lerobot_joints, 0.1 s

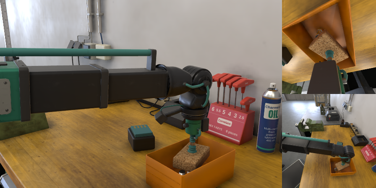R joints 55 86 127 127 0 -86 -2, 464 -603 86, -1 0 -100, -80 -59 0, 0. Torso joints 636. Camera -246 -548 444, 96 11 -27, 11 -99 -1
{"j1.pos": 55.5, "j2.pos": 85.6, "j3.pos": 127.0, "j4.pos": 127.0, "j5.pos": -0.3, "j6.pos": -85.8, "j7.pos": -1.9, "grip.pos": 0, "t1.pos": 635.8}

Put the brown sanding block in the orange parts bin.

{"j1.pos": 55.4, "j2.pos": 85.4, "j3.pos": 127.2, "j4.pos": 127.2, "j5.pos": -0.3, "j6.pos": -85.6, "j7.pos": -1.8, "grip.pos": 100, "t1.pos": 635.8}
